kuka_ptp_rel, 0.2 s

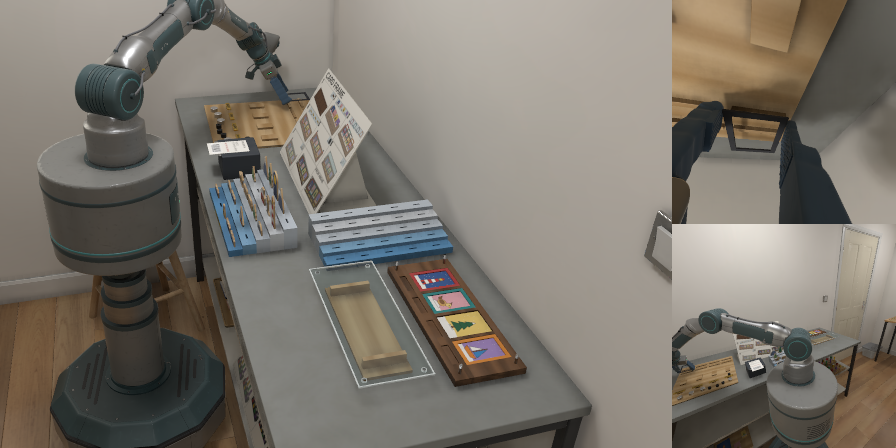R joints -60 69 54 -32 36 79, 510 692 51, 47 21 -85, -11 98 19, 71. Torso joints 194. Base. Camera 334 -1724 974, 13 84 -52, 99 -14 3

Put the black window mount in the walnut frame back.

PTP_REL {A1 -0.02, A2 -0.62, A3 0.08, A4 0.38, A5 0.48, A6 -0.46}
GRIP(68.7)
